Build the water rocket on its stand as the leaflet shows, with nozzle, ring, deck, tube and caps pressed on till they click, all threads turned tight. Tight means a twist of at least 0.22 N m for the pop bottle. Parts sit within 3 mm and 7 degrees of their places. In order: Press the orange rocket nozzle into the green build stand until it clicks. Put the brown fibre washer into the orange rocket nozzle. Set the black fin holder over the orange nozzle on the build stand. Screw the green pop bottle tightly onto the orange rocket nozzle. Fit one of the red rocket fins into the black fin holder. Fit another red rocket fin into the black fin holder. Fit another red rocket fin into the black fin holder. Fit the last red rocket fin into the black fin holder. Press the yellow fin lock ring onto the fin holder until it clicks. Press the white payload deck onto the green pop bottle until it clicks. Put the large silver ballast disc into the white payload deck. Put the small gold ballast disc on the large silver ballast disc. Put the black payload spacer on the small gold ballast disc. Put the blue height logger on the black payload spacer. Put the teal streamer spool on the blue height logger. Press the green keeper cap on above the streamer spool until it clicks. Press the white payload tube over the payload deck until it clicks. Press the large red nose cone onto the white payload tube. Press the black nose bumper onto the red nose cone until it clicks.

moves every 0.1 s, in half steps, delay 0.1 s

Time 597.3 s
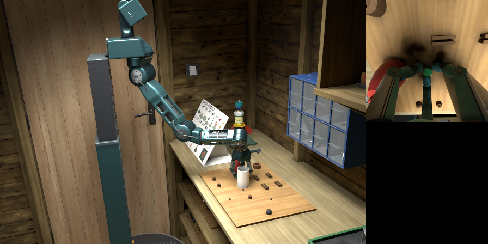C519 R562698623500600500471500404021t500482652i518510652m484509653e496639631

R500496500t500502499i497498499m503498498
R502480502t500505497i492495496m508495495
R507462509498500500500t500509495i487492493m513492492
R528450528496502504500t500510495i486492492m514492492
R546446554494504506500
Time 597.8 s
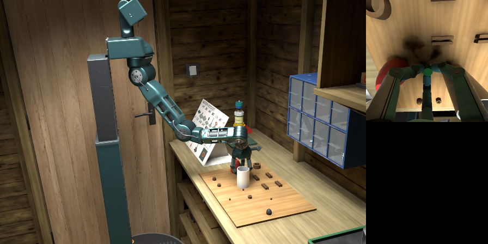C519 R563694624500600500471500404017t500484652i516509653m487508652e497639631

R560442579492506505500
R567442596492508505500m512493493
R562440605494508504500
R553440609494506502500
R545440610496506500500
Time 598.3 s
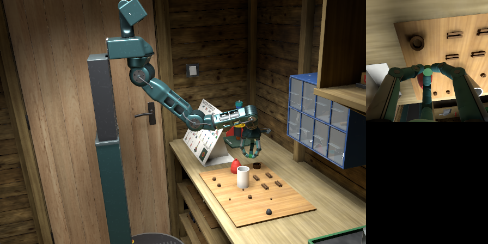C519 R578678645495600493466491407016t500484652i516509652m487507652e511629642

R537438613498506498500
R531438617498506498500
R525440618498506498500
R517440618500506498500
R509440619502506496500
